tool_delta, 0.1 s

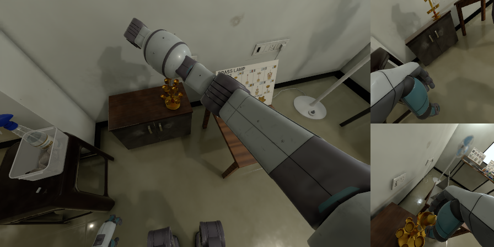R -90 514 668, 0 100 2, 96 0 27, 40, tips 21 28 153, 34 88 154, 9 88 154. L -340 879 -87, 0 100 -1, 12 -1 -99, 45, tips 21 -25 153, 30 -91 154, 6 -91 154. Base. Head -7 58. Camera 1215, 0 85 53, 100 0 0

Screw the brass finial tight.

R500500489500500496499t500500500i500501500m500500500 L500500500500500500501t500500500 B500500500 E501500
